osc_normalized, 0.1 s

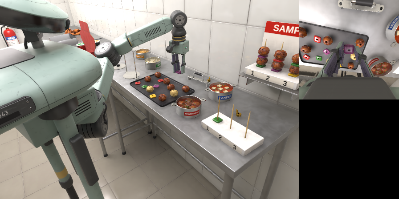R 763 -33 116, 0 0 -100, -10 -100 0, 29. Base. Camera -48 -569 536, 62 59 -52, 64 -76 -10

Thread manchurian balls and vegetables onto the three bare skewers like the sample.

[-0.086, -0.140, 0.045, 0.002, -0.002, -0.030, 0.58, 0.000, 0.000, 0.000]
